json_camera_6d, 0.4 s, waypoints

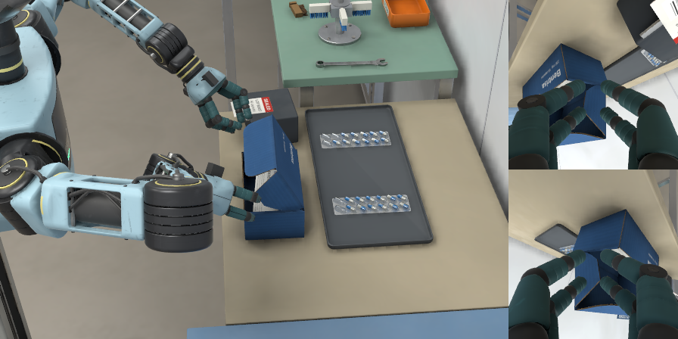R -16 69 1568, 63 25 74, -72 -18 67, 15, tips 18 -16 131, 19 16 131, -19 16 131, -19 -16 131. L -34 -104 1775, 68 72 17, 62 -68 40, 16, tips 19 16 131, 19 -17 131, -19 -16 131, -19 16 131. Base. Camera 1961, -3 -78 -63
{"right": {"position": [-0.016, 0.069, 1.568], "rotation": [-0.301, 0.952, -0.063, -0.719, -0.183, 0.670], "gripper": 0.015, "thumb": [0.018, -0.016, 0.131], "index": [0.019, 0.016, 0.131], "middle": [-0.019, 0.016, 0.131], "ring": [-0.019, -0.016, 0.131]}, "left": {"position": [-0.034, -0.104, 1.775], "rotation": [-0.399, 0.167, 0.902, 0.619, -0.677, 0.399], "gripper": 0.016, "thumb": [0.019, 0.016, 0.131], "index": [0.019, -0.017, 0.131], "middle": [-0.019, -0.016, 0.131], "ring": [-0.019, 0.016, 0.131]}, "base": [0.000, 0.000, 0.000]}

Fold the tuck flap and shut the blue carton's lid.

{"right": {"position": [0.024, 0.084, 1.550], "rotation": [-0.226, 0.973, -0.050, -0.909, -0.192, 0.370], "gripper": 0.006, "thumb": [0.018, -0.011, 0.131], "index": [0.019, 0.012, 0.131], "middle": [-0.019, 0.011, 0.131], "ring": [-0.019, -0.011, 0.131]}, "left": {"position": [-0.038, -0.132, 1.717], "rotation": [-0.291, -0.105, 0.951, 0.811, -0.555, 0.187], "gripper": 0.060, "thumb": [0.019, 0.038, 0.131], "index": [0.019, -0.038, 0.131], "middle": [-0.019, -0.038, 0.131], "ring": [-0.019, 0.038, 0.131]}, "base": [0.000, 0.000, 0.000]}
